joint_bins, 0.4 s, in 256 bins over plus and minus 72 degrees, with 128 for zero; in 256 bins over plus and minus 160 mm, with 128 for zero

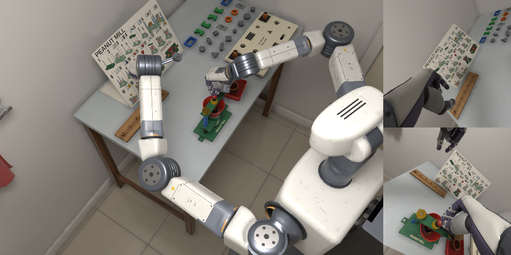R joints 97 47 -95 113 62 -68 62, 562 -142 224, 0 0 -100, 98 20 0, 0, tips 15 42 124, 23 51 125, 7 50 125, -10 40 63, -21 39 57. L joints 82 10 -55 61 51 -80 21, 729 37 302, 0 1 -100, -94 33 0, 15, tips 15 -25 125, 15 -68 125, 6 -43 74, -10 -40 66, -21 -40 59. Torso joints 742. Base. Camera 45 480 1268, 38 -36 -85, -71 -70 -2

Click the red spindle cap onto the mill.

128 128 125 128 126 130 129 0 128 131 127 128 124 128 128 126 127 128 128 128 128 128 128 128 128 128 127 128 128 128 41 128 128 128 128 128 128 128 128 128 128 128 128 128 128 128 127 128 128 128
